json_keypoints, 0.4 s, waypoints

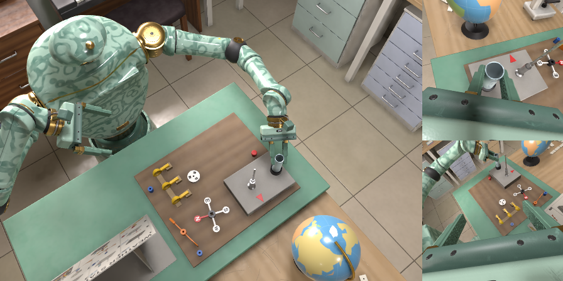R 415 -84 387, 38 67 -64, 85 -52 -4, 110. L 716 323 131, 63 -44 -63, -58 -81 -1, 29. Camera 961 -114 1201, -37 26 -89, 62 78 -4
{"right": {"points": [370.1, -164.8, 463.2, 359.8, -50.3, 389.7, 470.8, -117.7, 384.1]}, "left": {"points": [639.8, 376.0, 207.2, 701.6, 302.9, 130.9, 730.0, 342.5, 131.4]}}

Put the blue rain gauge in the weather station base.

{"right": {"points": [369.8, -164.8, 462.9, 359.6, -50.3, 389.4, 470.6, -117.7, 383.9]}, "left": {"points": [639.9, 376.5, 197.8, 703.8, 306.6, 121.4, 727.1, 339.0, 121.7]}}
